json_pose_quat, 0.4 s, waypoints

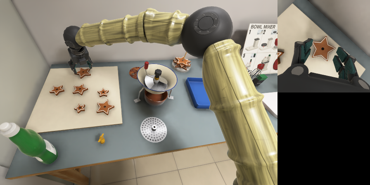R 972 27 67, 38 4 -92, 13 -99 1, 75. Base. Camera 314 38 555, 55 -35 -76, -45 -89 8
{"arm": {"position": [0.972, 0.027, 0.067], "rotation": [0.009, -0.978, -0.063, -0.197], "gripper": 0.075}, "base": [0.000, 0.000, 0.000]}

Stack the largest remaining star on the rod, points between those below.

{"arm": {"position": [0.972, 0.027, 0.035]}}
